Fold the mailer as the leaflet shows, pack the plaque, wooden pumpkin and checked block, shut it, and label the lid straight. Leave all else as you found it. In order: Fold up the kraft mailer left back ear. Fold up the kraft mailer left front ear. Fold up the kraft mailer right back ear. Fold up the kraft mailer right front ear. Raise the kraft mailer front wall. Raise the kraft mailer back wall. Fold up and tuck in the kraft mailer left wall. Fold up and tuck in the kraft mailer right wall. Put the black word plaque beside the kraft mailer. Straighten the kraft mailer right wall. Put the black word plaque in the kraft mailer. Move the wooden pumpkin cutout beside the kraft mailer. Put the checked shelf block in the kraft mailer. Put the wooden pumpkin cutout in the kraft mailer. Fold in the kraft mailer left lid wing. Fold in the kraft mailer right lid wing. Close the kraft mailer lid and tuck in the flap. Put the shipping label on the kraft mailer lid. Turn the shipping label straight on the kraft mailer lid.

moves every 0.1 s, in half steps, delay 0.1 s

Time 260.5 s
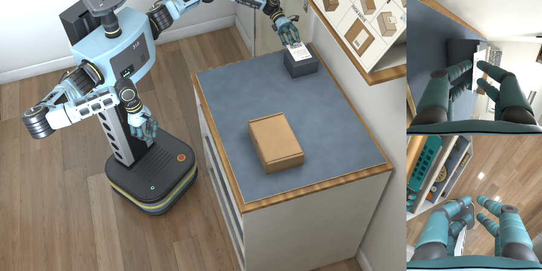C552 R422813504516598487438500422008t518488631i519512631m481512631r481488631e340766487 L574832639539531413513405472005t518511631i519490631m481489631r481512631e481787688

Lt500495500i500506500m500505500r500495500
Lt500495500m500505500r500495500
Lt500496498i500505497m500504498r500496498
Lt500489494i500517491m500515492r500485492
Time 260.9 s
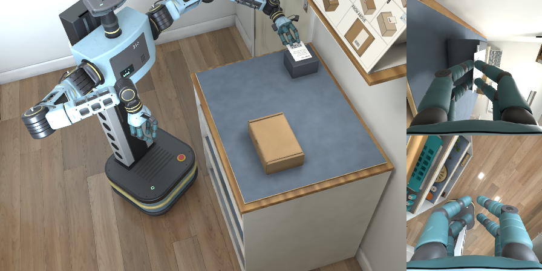C552 R422813504516598487438500422008t518488631i519512631m481512631r481488631e340766487 L574832639539531413513405472000t518507632i519493632m481493632r481508632e481787688

Lt500482489i500528482m500525484r500475484
Lt500480488i500530479m500528481r500472481
L498492501r500473482
L498486501i500529480
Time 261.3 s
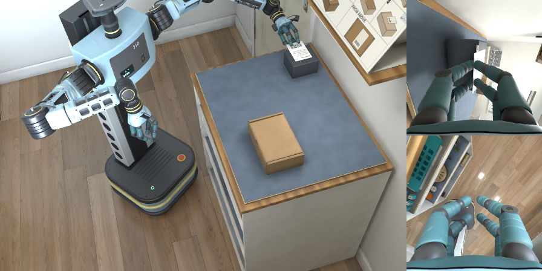C552 R422814504516598487438500422008t518488631i519512631m481512631r481488631e340766487 L574832638539531413513405472000t518505630i519495631m481495630r481505630e481787688

L496474502r500474483
L495462504
L495446509
L492434510
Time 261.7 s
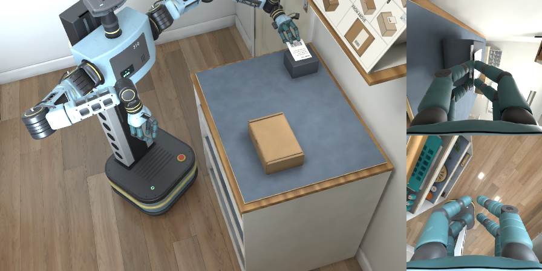C552 R422814504516598487438500422008t518488631i519512631m481512631r481488631e340766487 L574828639539531413513405472000t518505630i519495631m481495630r481505630e480787689

L477430506e466518536
L457434498e449530548
L432448459502494499500e429534557
L410464416504486498500
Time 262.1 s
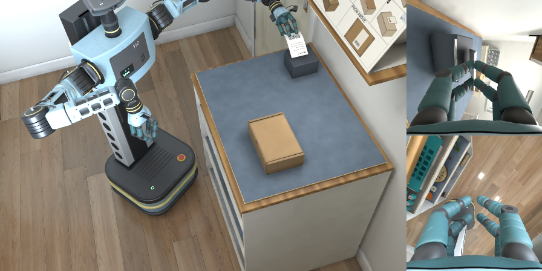C552 R422813504516598487438500422008t518488631i519512631m481512631r481488631e340766487 L570818639539531413514405472000t518505630i519495631m481495630r481505630e474790694

L397470382503480497500
L390470368502478495500
L400474374500480496500
L415480392499484498500e485470511
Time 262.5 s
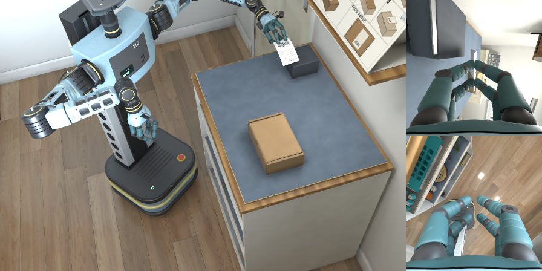C552 R422813504516598487438500422008t518488631i519512631m481512631r481488631e340766487 L555814621549533419516406471000t518505630i519495631m481495630r481505630e462794703

L428484406499486498500e502464504
L435488413499488498500
L439488411497490499500
L444488412497490499500
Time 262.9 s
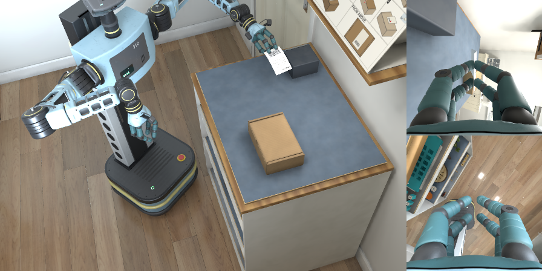C552 R422813504516598487438500422008t518488631i519512631m481512631r481488631e340766487 L544813606556533424518406472000t518505630i519495631m481495630r481505630e461788704

L449486413497490499500
L453486403499486498500
L454484378501482497500
L447480353501478497500
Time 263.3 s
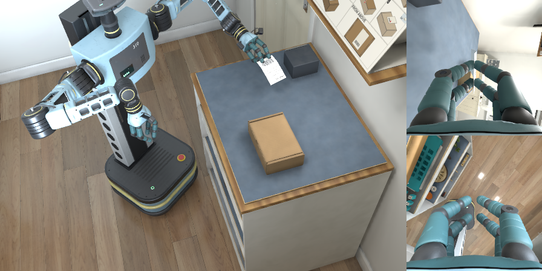C552 R422813504516598487438500422008t518488631i519512631m481512631r481488631e340766487 L536811591560534428520406473000t518505630i519495631m481495630r481505630e467788700

L435476341498476496500e622470360
L416476343498476496500e616466336
L395478355498478496500e597462319
L375480368499478498500e576462306
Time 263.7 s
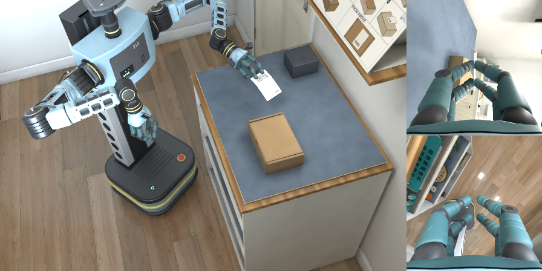C552 R422814503516598487438500422008t518488631i519512631m481512631r481488631e340766487 L526809566569534436522406474000t518505630i519495631m481495630r481505630e486785681

L358482385502478499500e550468289
L353482392502476499500e525470279
L354482389502476499500e494468269
L370484395502478499500e464450285
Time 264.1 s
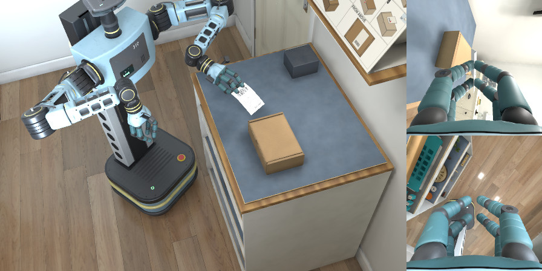C552 R422813503516598487438500422008t518488631i519512631m481512631r481488631e340766487 L505806546577534446525406477000t518505630i519495631m481495630r481505630e496779649

L395486412502482499500e451450329
L428490441501488497500e453454385
L460494470
hold
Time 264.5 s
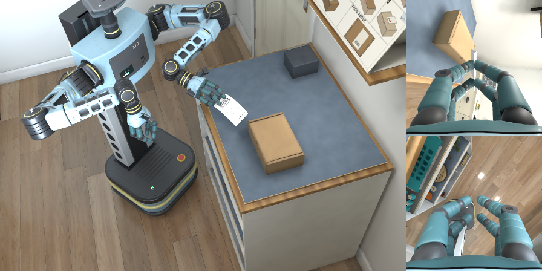C552 R421814503516598487438500422008t518488631i519512631m481512631r481488631e340766487 L489804532582533454526406479000t518505630i519495631m481495630r481505630e491772619

hold
hold
hold
L498498501
Lt500482489i500529479m500526483
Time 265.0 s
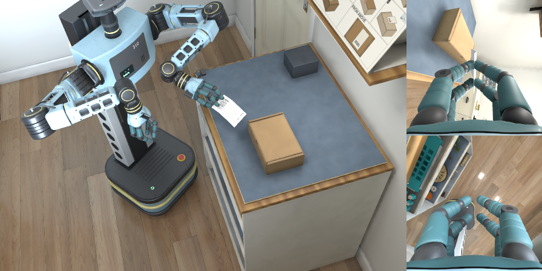C552 R422814503516598487438500422008t518488631i519512631m481512631r481488631e340766487 L488804531582533454526406479000t518505630i519495631m481495630r481505630e489770616

B501498503
B506491512
B514481525
B522470538
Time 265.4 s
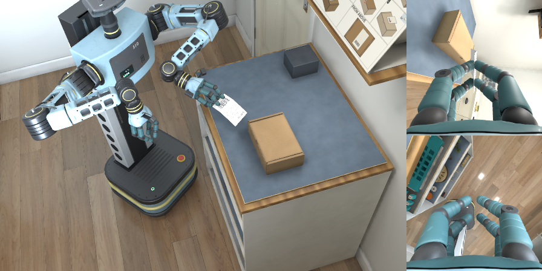C552 R424813503517598487440500420008t518488631i519512631m481512631r481488631e342766485 L490803532583533456526406480000t518506630i519495630m481495630r481505630e489770615

B528462550
B533456559
B536452564
B538450567
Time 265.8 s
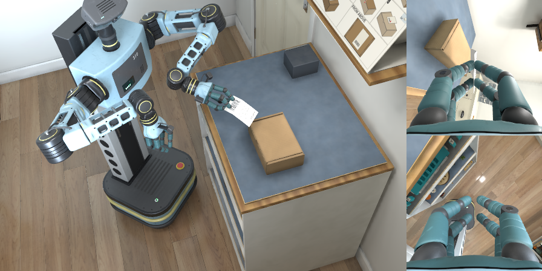C552 R440814489518598490453500412008t518488631i519512631m481512631r481488631e360766462 L500804528589533470529406484000t518506630i519495630m481495630r481505630e486770612

B538450567
B536453564
B532458557
B527464548
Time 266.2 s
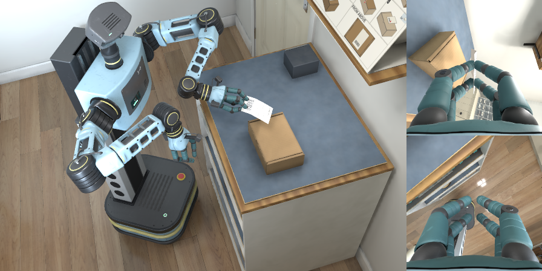C552 R463814476520598494471500404008t518488631i519512631m481512631r481488631e389766434 L514804527594533488532406489000t518506630i519495630m481495630r481505630e484770607

B520472536
B512483523
B505493510
B501493508
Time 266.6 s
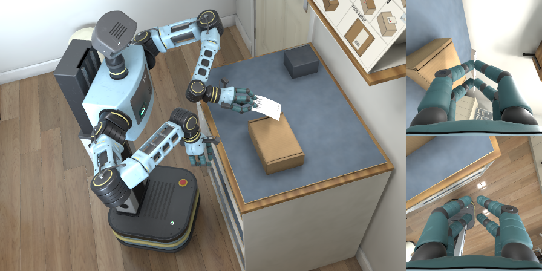C552 R475814472520598496480500402008t518488631i519512631m481512631r481488631e409766421 L521804527594533497533406493000t518506630i519495630m481495630r481505630e483770604

B501485516
B504473530
B506462541
B508452551
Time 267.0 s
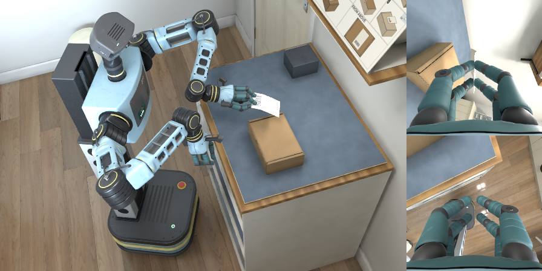C552 R478813471521598497487500401008t518488631i519512631m481512631r481488631e415766416 L521803530594533503533406495000t518506630i519495630m481495630r481505630e480770602

B509446558
B510443562
B510442564
B510442564
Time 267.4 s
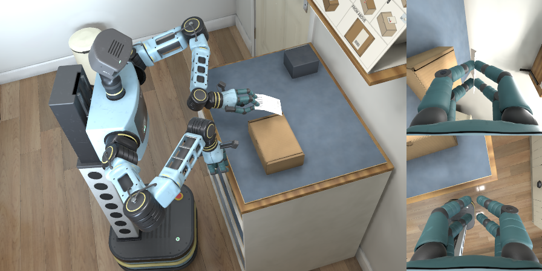C552 R490814463521598501504500400008t518488631i519512631m481512631r481488631e436766400 L522804528592533519534406501000t518506630i519495630m481495630r481505630e469770594

B509445561
B508451554
B507458546
B505467536
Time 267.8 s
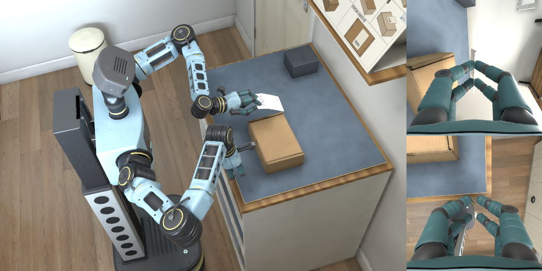C552 R503814459520598505522500402008t518488631i519512631m481512631r481488631e462766387 L523804528588533535533406507000t518506630i519495630m481495630r481505630e459770584

B503478524
B502490512
hold
hold
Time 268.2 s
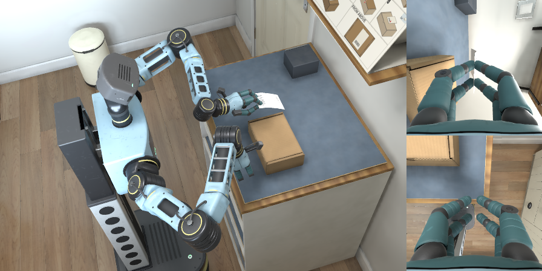C552 R508814458520598506528500404008t518488631i519512631m481512631r481488631e474766383 L524804529585533541532406509000t518506630i519495630m481495630r481505630e455770579

hold
hold
hold
hold
